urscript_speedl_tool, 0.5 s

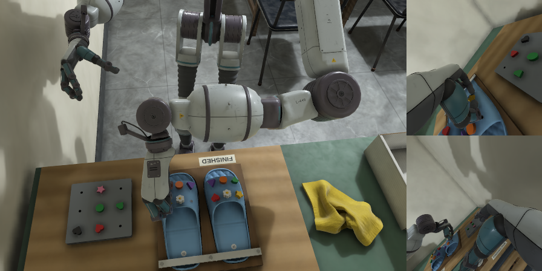R -300 715 679, 75 25 -61, -61 -9 -79, 119, tips 21 -14 152, 30 130 154, 6 130 155. L -62 795 314, 27 95 -13, 9 11 99, 9, tips 25 -37 133, 27 -78 136, 9 -54 84. Base. Camera 875, 3 83 56, 100 -4 0

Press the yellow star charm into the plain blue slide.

speedl(in_tool([0.000, 0.000, 0.000, 0.00, 0.00, 0.00]), a=5) # right
rq_move(0) # right
set_thumb([0.000, 0.000, 0.000]) # right
set_index([0.000, 0.000, 0.000]) # right
set_middle([0.000, 0.000, 0.000]) # right
speedl(in_tool([-0.003, -0.023, -0.035, 0.12, -0.18, 0.00]), a=5) # left
rq_move(241) # left
set_thumb([0.000, 0.000, 0.000]) # left
set_index([0.000, 0.000, 0.000]) # left
set_middle([0.000, -0.002, 0.009]) # left
set_base([0.000, 0.000, 0.000])
